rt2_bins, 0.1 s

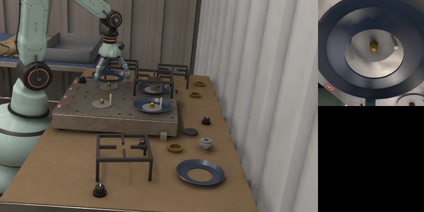R 239 160 135, -2 2 -100, 50 -87 -3, 142, tips 0 -77 147, 73 41 144, -73 41 144. Base. Camera 450 -1466 659, 1 93 -37, 100 2 7

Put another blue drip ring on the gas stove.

0 128 128 120 128 128 128 18 128 128 128 128 128 128 128 128 128 128 128 128
